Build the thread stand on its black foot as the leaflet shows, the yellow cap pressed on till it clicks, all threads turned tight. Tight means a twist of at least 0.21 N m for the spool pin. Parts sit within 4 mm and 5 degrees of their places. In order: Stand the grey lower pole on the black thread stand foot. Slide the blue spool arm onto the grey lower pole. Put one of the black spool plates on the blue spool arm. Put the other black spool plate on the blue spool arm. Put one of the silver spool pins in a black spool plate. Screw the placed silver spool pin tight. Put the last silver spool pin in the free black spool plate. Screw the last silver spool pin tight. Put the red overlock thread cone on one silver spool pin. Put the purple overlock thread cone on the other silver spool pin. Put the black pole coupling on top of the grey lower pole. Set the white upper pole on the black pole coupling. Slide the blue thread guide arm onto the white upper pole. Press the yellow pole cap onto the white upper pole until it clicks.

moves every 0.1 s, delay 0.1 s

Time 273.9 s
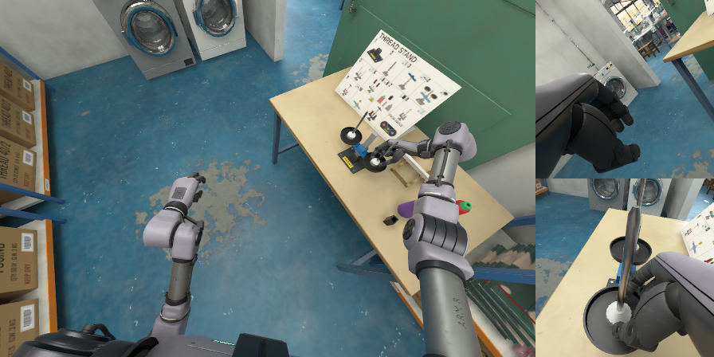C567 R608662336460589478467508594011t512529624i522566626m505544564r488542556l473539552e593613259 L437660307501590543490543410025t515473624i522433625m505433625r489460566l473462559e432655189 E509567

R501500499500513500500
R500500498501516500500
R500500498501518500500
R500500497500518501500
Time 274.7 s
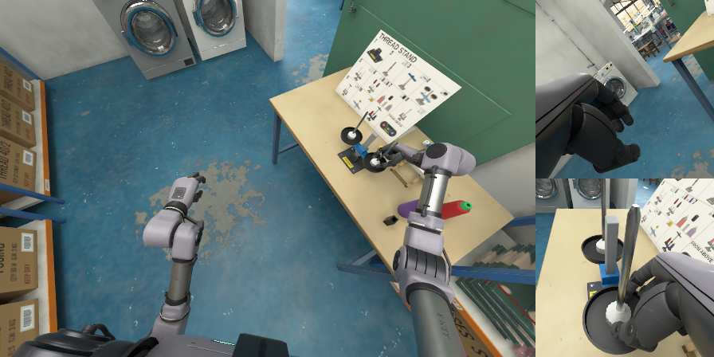C567 R608662336455589498510507599012t513529624i522566626m505545563r488543555l472539551e593632241 L437660307501590543490543410025t515473624i522433625m505433625r489460566l473462559e432655189 E509567

R499500498500518500500t511539482i497460478l500501500
R498500498500519500500
R498500498500518500500
R498500498500518500500
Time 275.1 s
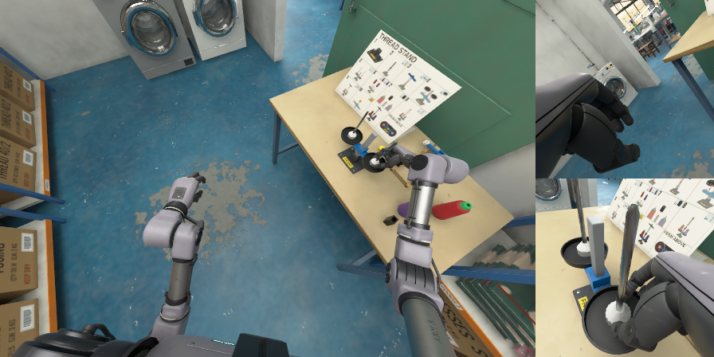C567 R608662335456589511537507592012t514528624i522566626m505545563r488543555l472540551e590639234 L437660307501590543490543410025t515473624i522433625m505433625r489460566l473462559e432655189 E509567

R498500498501518500500
R498500498501518500500
R498500498500518500500
R498500499500518500500
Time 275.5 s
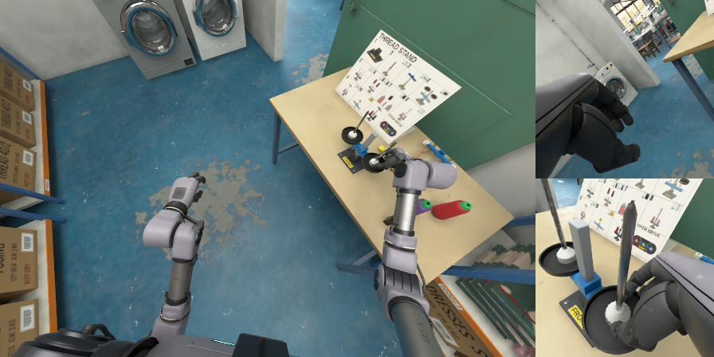C567 R607662334460589523561507579012t514528624i522566626m505545563r488543555l472540551e584644231 L437660307501590543490543410025t515473624i522433625m505433625r489460566l473462559e432655189 E509567

R499500499500518499500
R499500499500518499500
R498500500500518500500
R498500500500518500500t510538482i497461478
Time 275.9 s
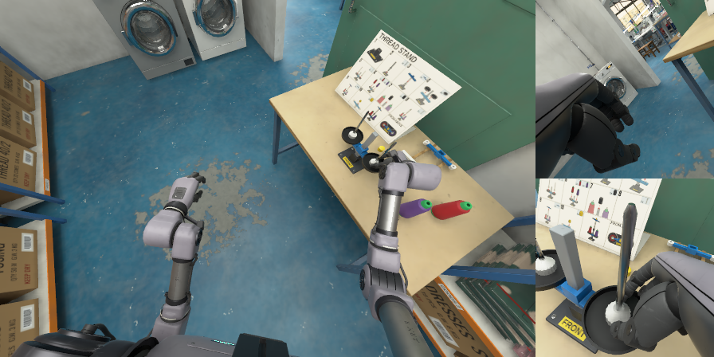C567 R607662334468589533580507559012t514528624i522566626m505545563r488543555l472540551e576647231 L437660307501590543490543410025t515473624i522433625m505433625r489460566l473462559e432655189 E509567

R498500500499518500500
R498500500499519500500
R498500500500518499500
R499500500500513499500t512539482
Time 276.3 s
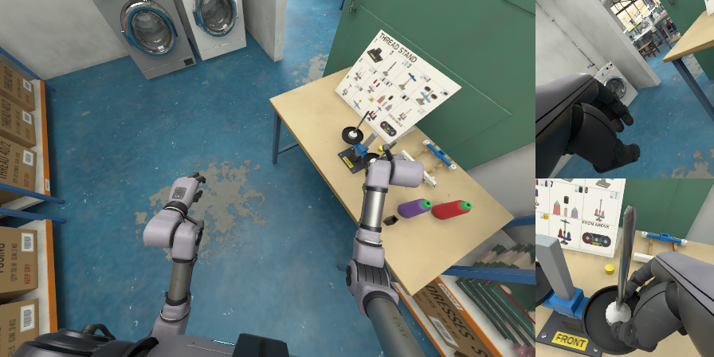C567 R606662334478589540594507534012t513528624i522565626m505545563r488543555l472540551e567648234 L437660307501590543490543410025t515473624i522433625m505433625r489460566l473462559e432655189 E509567

R499500500500509500500
R500500501500507500500
R500500501500506500500
R500500500500506500500
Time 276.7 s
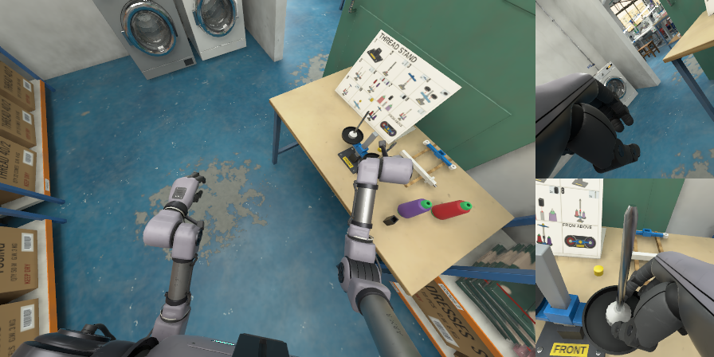C567 R606662334485589543598507520012t513529624i522566626m505545563r488543555l472540551e562648236 L437661307501590543490543410025t515473624i522433625m505433625r489460566l473462559e432655189 E509567

R500500501500507499500
R500500501500507499500t513538482
R499499500500506500500
R500499501500505500500
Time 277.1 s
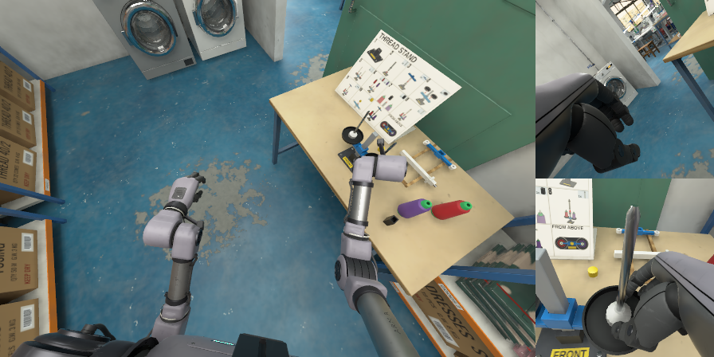C567 R606662334489589544599507511011t512529624i522566626m505545563r488543555l472540551e560647238 L437660307501590543490543410025t515473624i522433625m505433625r489460566l473462559e432655189 E509567

R500500501500505500500
R500500500500506500500
R500500501500506499500
R500500501500504499500t515538482
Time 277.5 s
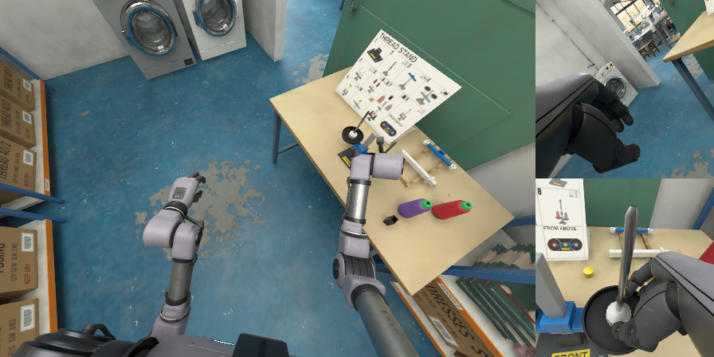C567 R606662334492589545600507504011t512529624i522565626m505545563r488543555l472540551e559647239 L437660307501590543490543410025t515473624i522433625m505433625r489460566l473462559e432655189 E509567

R500500500500500500500
hold
hold
hold
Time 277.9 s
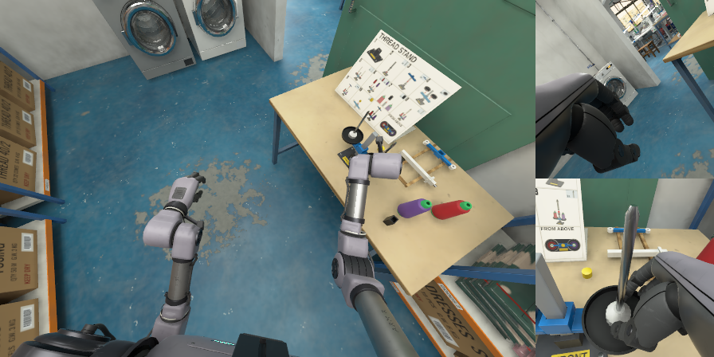C567 R606662334493589545600507503012t513529624i522566626m505545563r488543555l472540551e558647239 L437661307501590543490543410025t515473624i522433625m505433625r489460566l473462559e432655189 E509567

hold
R503500502500496500500
R505500503500492500500i497460477
R505499503500491500500
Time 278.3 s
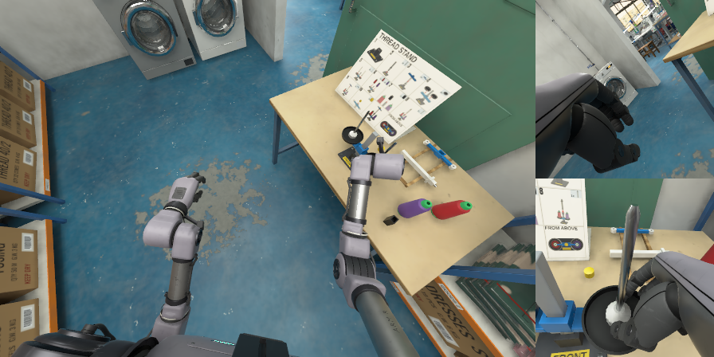C567 R606662334490589544599507508012t514528624i522566626m505545563r488543555l472540551e559647239 L437660307501590543490543410025t515473624i522433625m505433625r489460566l473462559e432655189 E509567

R505499503500492500500t511531488i498468485
R504500502500495500500t503511498i499488497
R502500501t499500500i500501500
hold
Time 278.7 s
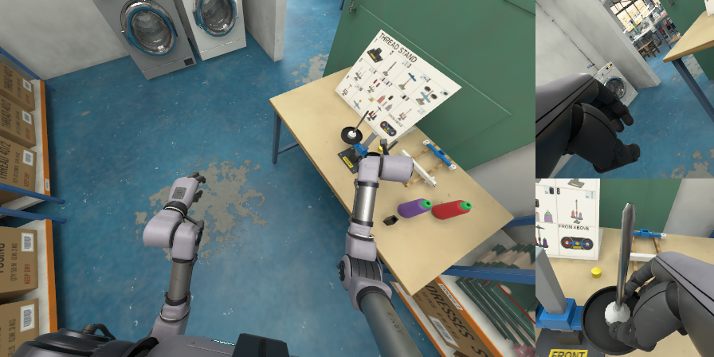C567 R608662335486589543598507518014t514526624i522566626m505545563r488543555l472540551e563647237 L437661307501590543490543410025t515473624i522433625m505433625r489460566l473462559e432655189 E509567

Rt500500499i500501500
hold
Rt500498500i500502500
Rt501493500i501506499m500499503r500499503l500499502
Rt502492500i501507499m500499506r500499505l500499504
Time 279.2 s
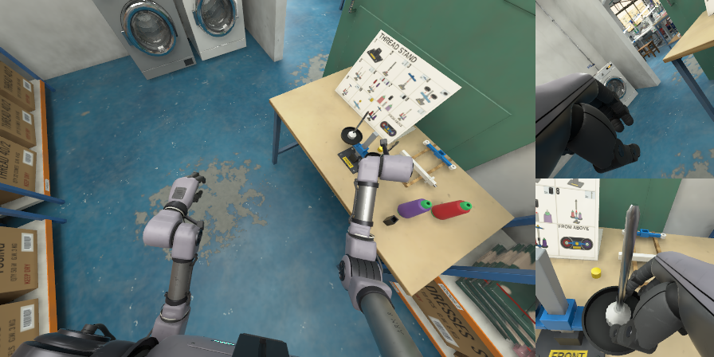C567 R608662335486589543598507518017t513525624i522569626m505545563r488543555l472540551e563647237 L437660307501590543490543410025t515473624i522433625m505433625r489460566l473462559e432655189 E509567

Rt501496500i500504500m500500506r500499505l500499504
Ri500500501m500500506r500499505l500499505
Rt500501500i500498500m500500505r500499505l500499504
Rm500499504r500498504l500499503
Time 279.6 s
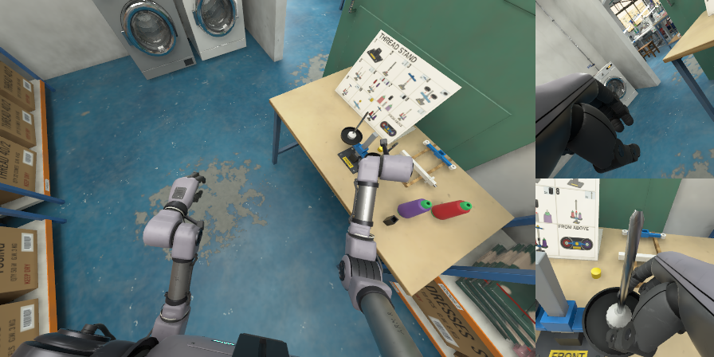C567 R608662335486589543598507518026t515519624i523574626m505544570r488542561l473539556e563647237 L437660307501590543490543410025t515473624i522433625m505433625r489460566l473462559e432655189 E509567

Rr500499503l500499502
hold
R500499499t500499500i500502500m500500501
R501494497
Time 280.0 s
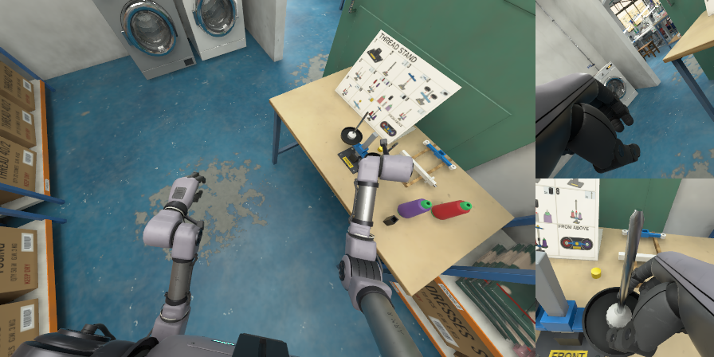C567 R608662335486589543598507518024t515519624i523573625m505543574r489540566l473538559e563647237 L437660307501590543490543410025t515473624i522433625m505433625r489460566l473462559e432655189 E509567

R502487493501499500500i500502500
R503480490
R504477488
R503479490
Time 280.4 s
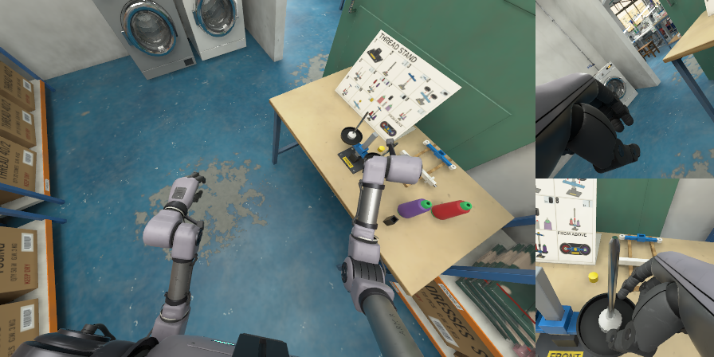C567 R609656331486589544598507519026t515518624i523575625m505543574r489540566l473537559e565647236 L437660307501590543490543410025t515473624i522433625m505433625r489460566l473462559e432655189 E509567

R502484493
R501492497
hold
hold
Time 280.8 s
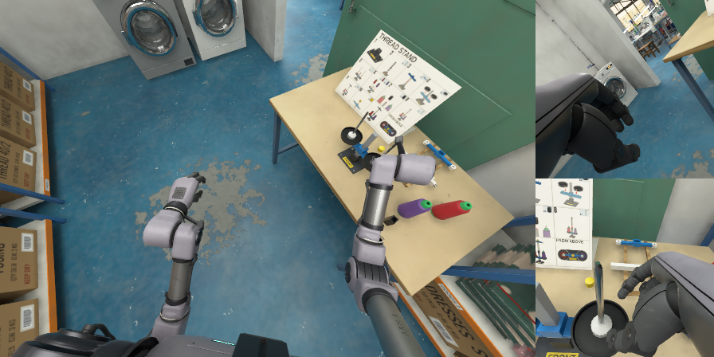C567 R610650329486589544598507519026t515518624i523575625m505543574r489540566l473537559e567647236 L437660307501590543490543410025t515473624i522433625m505433625r489460566l473462559e432655189 E509567

R500500500
hold
Rt500496501i500505501m500500504
Rt500487502i501514502m500504521
Rt500478501i502524501m500525542
Rt500476498i502522498m500549542
Rt500483497i501515497m500556525
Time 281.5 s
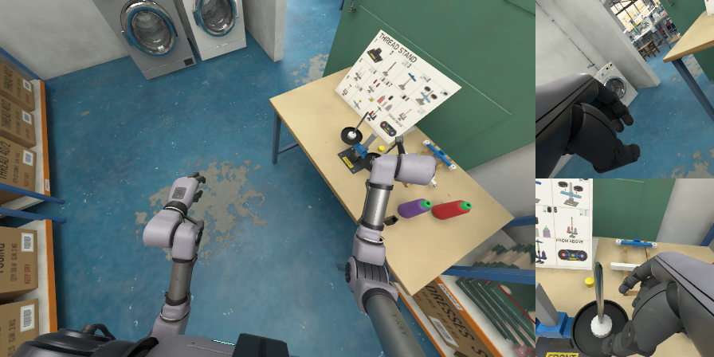C567 R610650329486589544598507519050t515505626i524591627m505549600r489540566l473537559e567647236 L437660307501590543490543410025t515473624i522433625m505433625r489460566l473462559e432655189 E509567

Rm500534506
Rm500517500
hold
R502500499t501501500m500503500
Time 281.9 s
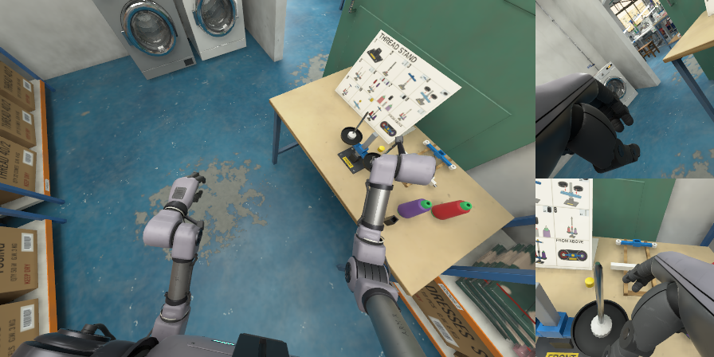C567 R610650329486589544598507519096t515488623i526605624m505603625r489540566l473537559e567647236 L437660307501590543490543410025t515473624i522433625m505433625r489460566l473462559e432655189 E509567

R511499494499499498500i500499500
R521497489498499496500m500499500
R527497487497499495500
R528498487497498495500t500501501i500499501m500498501
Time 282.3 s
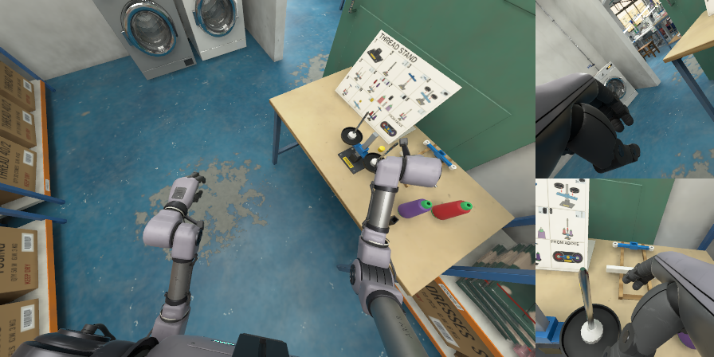C567 R614650326488590542598504520096t515489623i526604625m505606625r489540566l473537559e572647234 L437660307501590543490543410025t515473624i522433625m505433625r489460566l473462559e432655189 E509567

R526497487498498496500
R526496486498498496500t500503501i500497501m500497500
R526497486498498495500
R525497486498498495500t499503501m500500499
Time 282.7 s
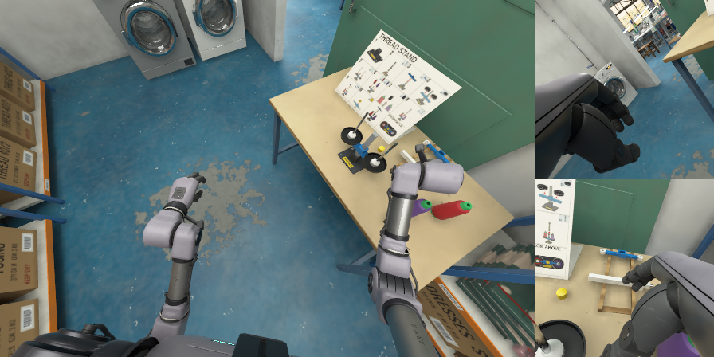C567 R627648320493592538597498522096t516490624i526603625m505603626r489540566l473537559e583645228 L437660307501590543490543410025t515473624i522433625m505433625r489460566l473462559e432655189 E509567

R525496487498498495500m500499500
R525497486497498495500t500502500i500499500m500498500
R524497486497498494500t500503501
R523496486498498494500t500511502i500494501m500494500r500500498l500500498
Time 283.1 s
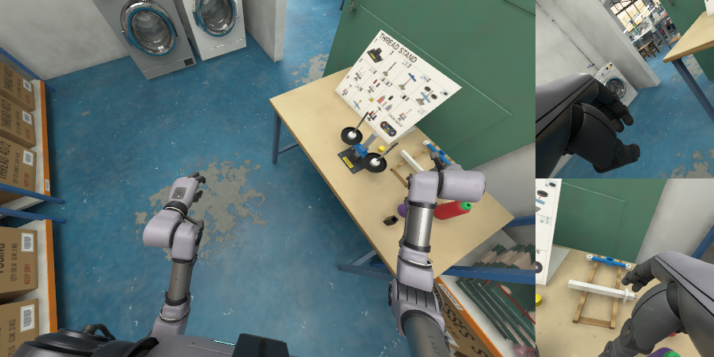C567 R638647314499594535596492526092t515494625i525601626m505601625r489540566l473537559e593643221 L437660307501590543490543410025t515473624i522433625m505433625r489460566l473462559e432655189 E509567

R523496486498498495500t500501500i500498500m500497500r500499500l500500501
R523496486497498495500t500503500i500498500m500497500l500500501
R522496486496497494500t500515501i500492501m500491500r500500498l500500499
R522497485496497493500t500498499i500499499m500497500r500501500l500501500
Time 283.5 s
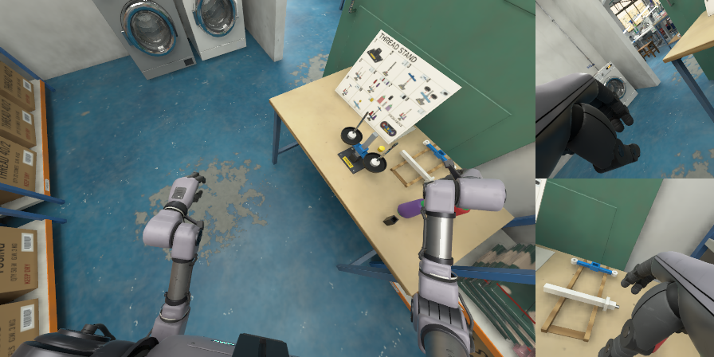C567 R648646308506595531594485529083t515499625i525597626m505597625r489540566l473537560e602638213 L437660307501590543490543410025t515473624i522433625m505433625r489460566l473462559e432655189 E509567

R522498484496497493500t500496498i500499499r500500501l500500501
R521499484496496494500t500498499i500501500m500498500r500500501l500500501
R521500484495496494500t500497499i500499500m500501500r500500501
R521502483495496493500t500499500i500501500m500501500
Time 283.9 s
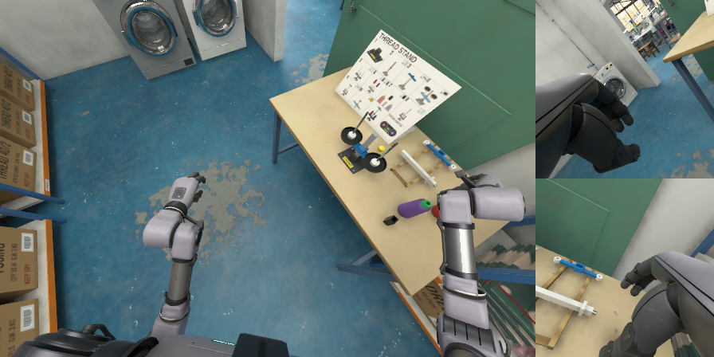C567 R658645301514596526591478536077t515501625i525594626m505593625r489540566l473538560e611632203 L437660307501590543490543410025t515473624i522433625m505433625r489460566l473462559e432655189 E509567

R520504482495496493500i500500499
R519506482494496493500
R518506484494496494500i500499500
R514506487496496495500
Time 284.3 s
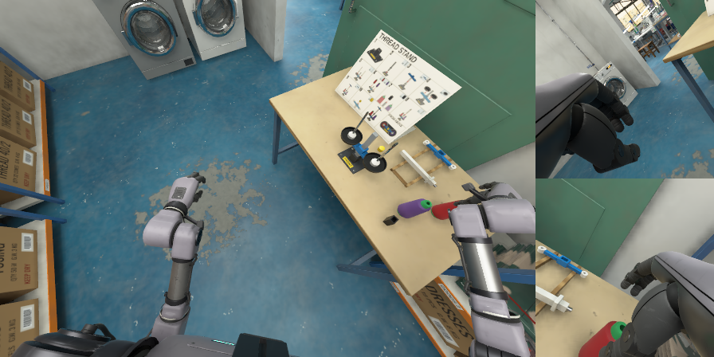C567 R668646293523596518585471543078t515500625i525593625m505593625r489540566l473538560e618624194 L437660307501590543490543410025t515473624i522433625m505433625r489460566l473462559e432655189 E509567

R508504492498498497500
R503502497499499499500
hold
R500500500
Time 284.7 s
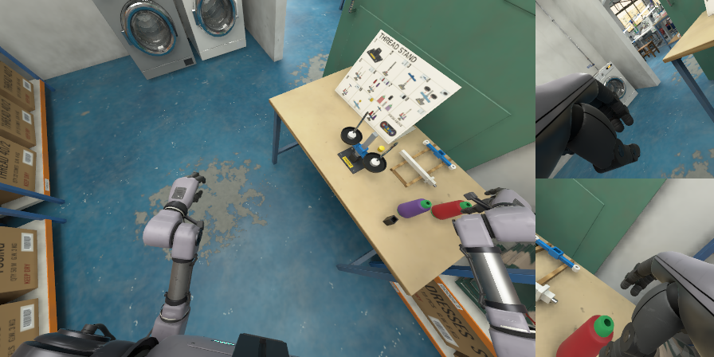C567 R672648289527595515582469548078t515500625i525593625m505593625r489540566l473538560e621619189 L437661307501590543490543410025t515473624i522433625m505433625r489460566l473462559e432655189 E509567

hold
hold
R501509501
R502518502
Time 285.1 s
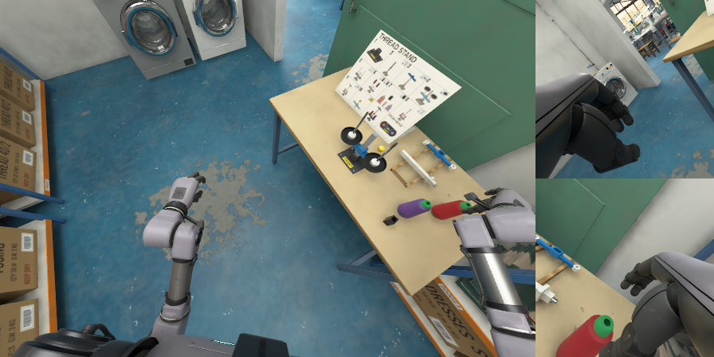C567 R672648289527595515582469548078t515500625i525593625m505593625r489540566l473538560e622619189 L437660307501590543490543410025t515473624i522433625m505433625r489460566l473462559e432655189 E509567

R502523502
R502524502i500499500m500498500
R503521502m500499500
R503517501t500506500i500497500m500496500r500500499l500500499
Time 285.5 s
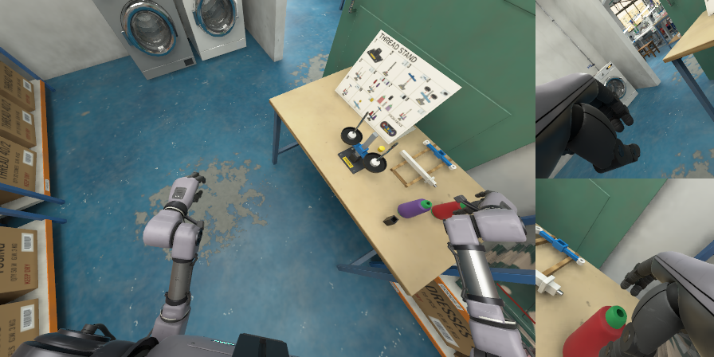C567 R673657289526595515582470548078t515500625i525593625m505593625r489540566l473538560e616627191 L437660307501590543490543410025t515473624i522433625m505433625r489460566l473462559e432655189 E509567

R502513500t500499500i500499500m500499500r500500499l500500499
R501510501t500502500i500496500m500496500r500499500l500499500
R501509501t500503500i500496500m500496500r500500501l500500501
R501508501t500503500m500497500
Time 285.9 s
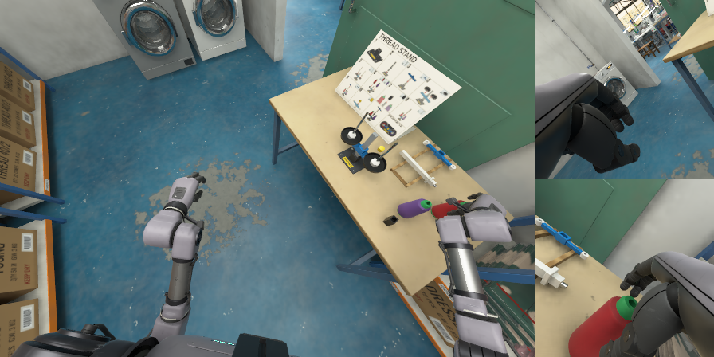C567 R674664290527595515582469548074t515501625i524590625m505590625r489540566l473537559e613631193 L437660307501590543490543410025t515473624i522433625m505433625r489460566l473462559e432655189 E509567

Rt500503500
Rt500501500i500499500m500499500
Rt500509500i500495500m500494500r500500498l500500498
Rt500500499i500497500m500497500r500500499l500500499
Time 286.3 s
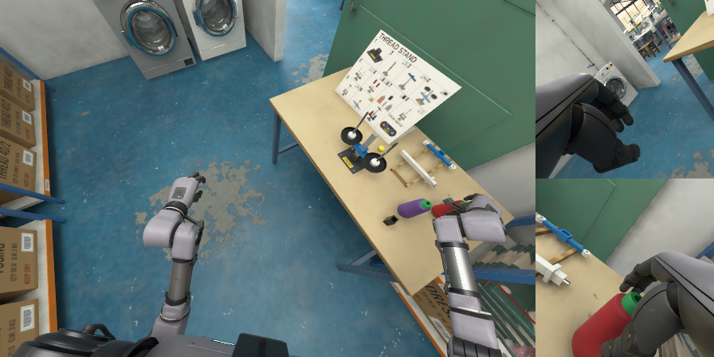C567 R674666290527595515582469548067t515505625i524587625m505587625r489540567l473538560e612632194 L437660307501590543490543410025t515473624i522433625m505433625r489460566l473462559e432655189 E509567

Rt500502499i500495500m500495500
Rt500503500i499494500m500494500r500500501l500500501
Rt500508500i499491500m500491500
Rt500510500i499490500
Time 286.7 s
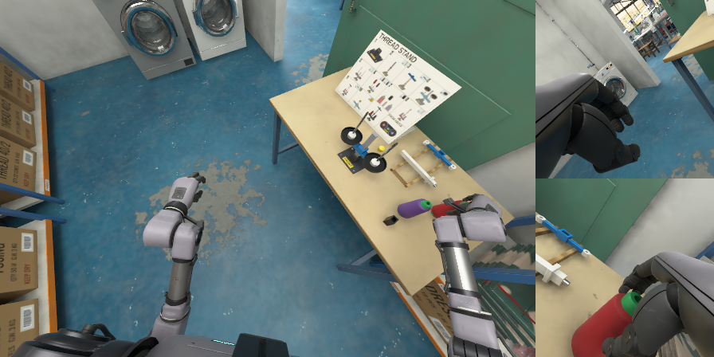C567 R674666290527595515582469548056t515509624i524581625m505580625r489540566l473538559e612632194 L437660307501590543490543410025t515473624i522433625m505433625r489460566l473462559e432655189 E509567

Rt500511500i500495500m500495500
Rt501505499m500497499
Rt502516497i499492498m500492497r500500497l500500498
R500501500t502528494i499485497m500486496
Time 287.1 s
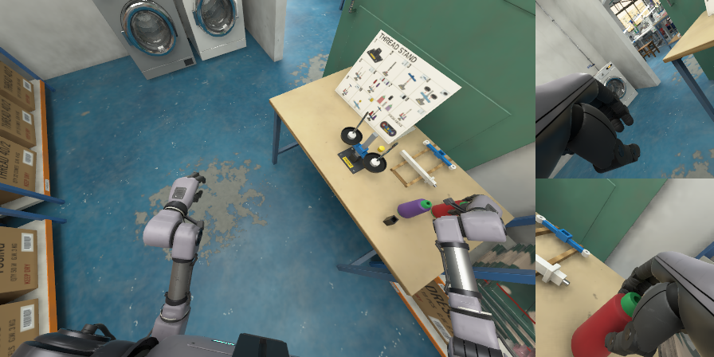C567 R674665290527595515582469548046t515514625i523575626m505576626r489540566l473538560e612632194 L437660307501590543490543410025t515473624i522433625m505433625r489460566l473462559e432655189 E509567

Rt502531492i499485496m500485495r500500497l500500497
Rt503532492i499483496m500484495r500500497
Rr500500497l500500498
Rt504532492r500500497l500500498
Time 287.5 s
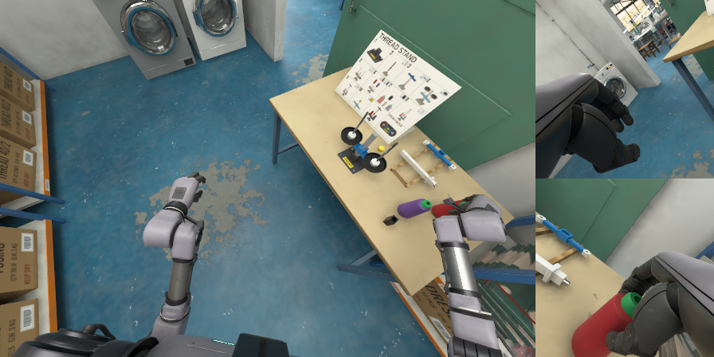C567 R674666290526595515582470548043t514516624i523574625m505574625r489540562l473538556e612632194 L437660307501590543490543410025t515473624i522433625m505433625r489460566l473462559e432655189 E509567

Rr500501497l500500498
hold
R500494500r500501497l500501498
R499482501
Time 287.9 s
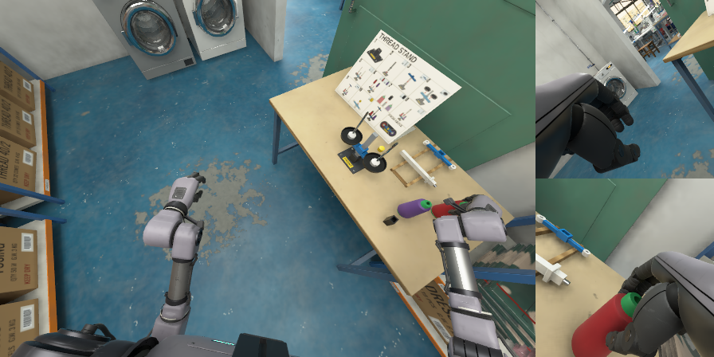C567 R674666290526595515582470548043t514516624i523574625m505574625r488541558l473538554e612632194 L437661307501590543490543410025t515473624i522433625m505433625r489460566l473462559e432655189 E509567

R495474507
R490475516500499499500r500501499l500501498
R485478523500498499500
R482481526500497500500
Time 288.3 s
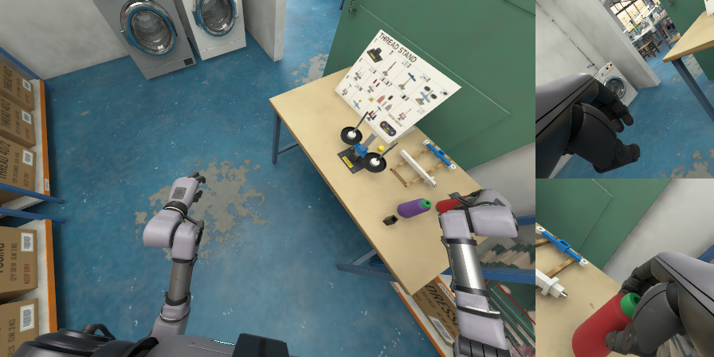C567 R672656293527595515582469549043t514515624i523573625m505574625r488542556l473539552e613631196 L437661307501590543490543410025t515473624i522433625m505433625r489460566l473462559e432655189 E509567

R481482526500497500500
R481483525500497500500
R481484524500497500500
R481485523500497500500
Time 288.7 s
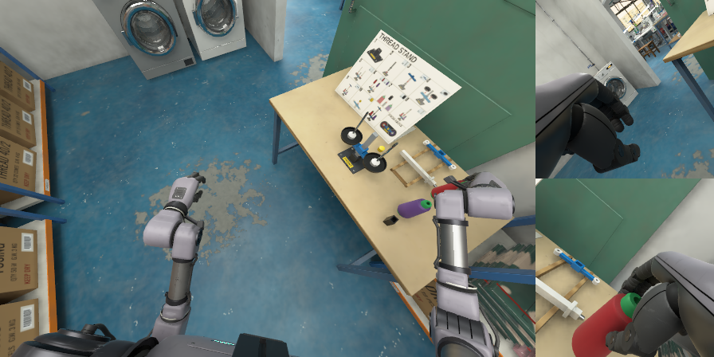C567 R664649305526595517580469552043t514515624i523573625m505574625r488542556l472539551e607635209 L437660307501590543490543410025t515473624i522433625m505433625r489460566l473462559e432655189 E509567

R481486522500497499500
R480487521500496500500
R480486521500496500500
R480485520500496500500
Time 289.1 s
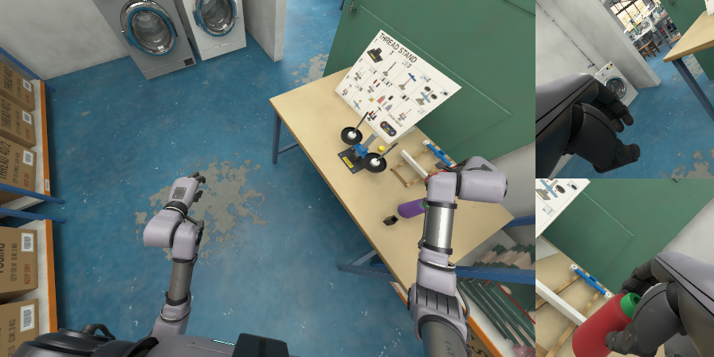C567 R655642314526595518577469556043t514515624i523573625m505574625r488542556l472539551e600638221 L437660307501590543490543410025t515473624i522433625m505433625r489460566l473462559e432655189 E509567

R479485520501495500500
R479485520501495501500
R480485519500495501500
R481485518500494500500
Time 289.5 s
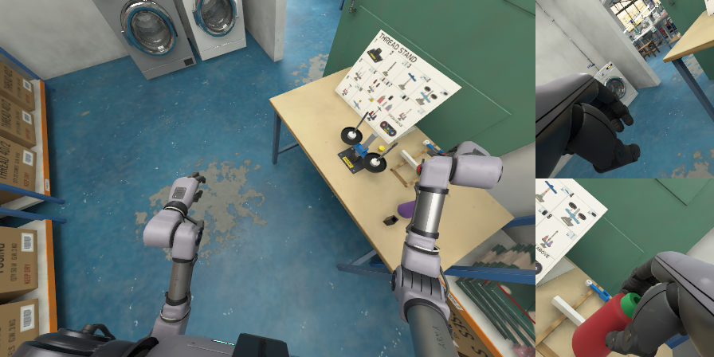C567 R646636323524595520573469561043t514515624i523573625m505574625r488542556l472539551e593638231 L437660307501590543490543410025t515473624i522433625m505433625r489460566l473462559e432655189 E509567

R480484519501494500500
R480484518501494501500
R480483518500494501500
R481482518500494500500
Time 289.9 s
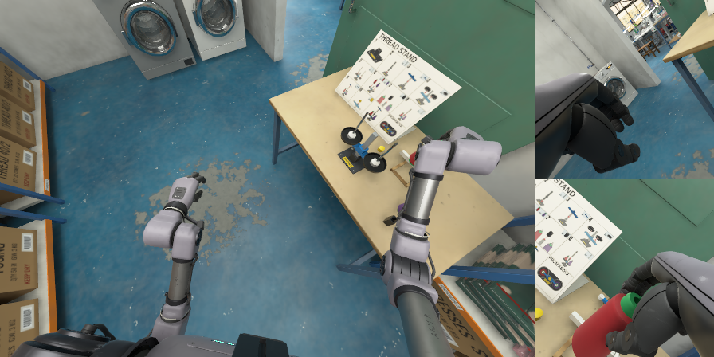C567 R637629332521595523567469567043t514515624i523573625m505574625r488542556l472539551e587636240 L437660307501590543490543410025t515473624i522433625m505433625r489460566l473462559e432655189 E509567

R481481518501493500500
R480481517501493500500
R481481517500494500500
R481481518500494500500
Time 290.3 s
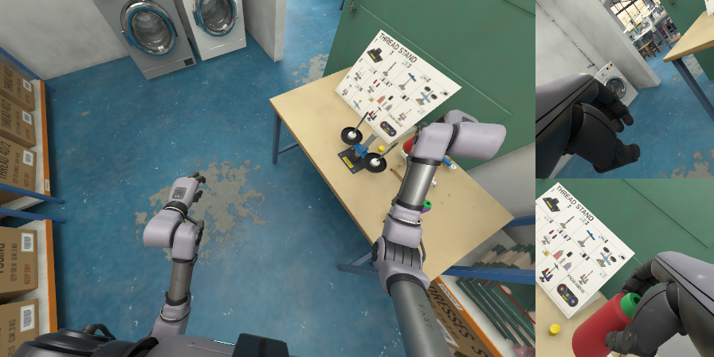C567 R628621339519595525560468573043t514515624i523573625m505574625r488542556l472539551e581633249 L437660307501590543490543410025t515473624i522433625m505433625r489460566l473462559e432655189 E509567

R480481518500493501500
R480481518500493501500t505533491m500485496r500501500l500501500
R480481518500493500500
R480481517500493499500
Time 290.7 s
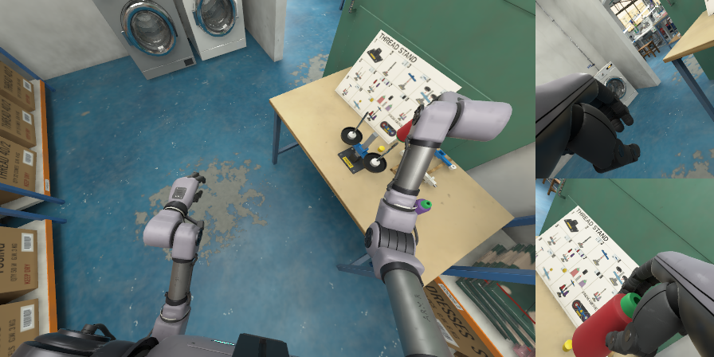C567 R619613347515595527553469579043t515515624i523573625m505574625r488543556l472540551e576627258 L437660307501590543490543410025t515473624i522433625m505433625r489460566l473462559e432655189 E509567

R479481518500493500500
R478483518500493500500
R478484517499494500500
R478485517499494500500
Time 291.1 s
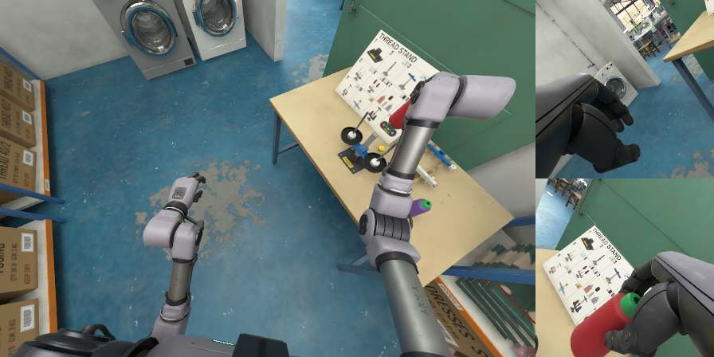C567 R610605355513595528544469585043t516515624i523573625m505573625r488543556l472540551e570620265 L437660307501590543490543410025t515473624i522433625m505433625r489460566l473462559e432655189 E509567

R477487518500494500500
R476489517500494500500
R475491516499494500500
R474493517499493500500
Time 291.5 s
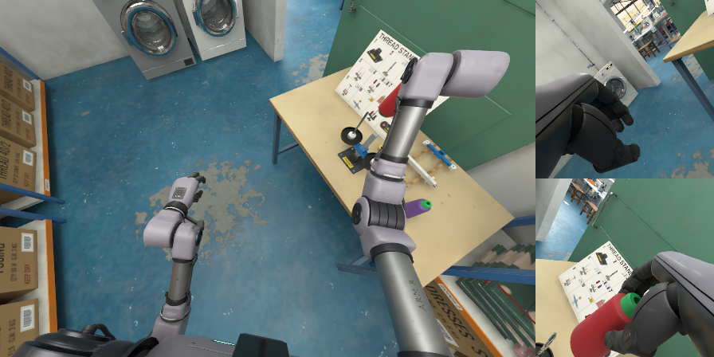C567 R599599363511595528536470589043t516515624i523573625m505573625r488543556l472540551e564613271 L437660307501590543490543410025t515473624i522433625m505433625r489460566l473462559e432655189 E509567

R479500514499495500500t502533491
R487507508499497500500
R494510503
R498506501
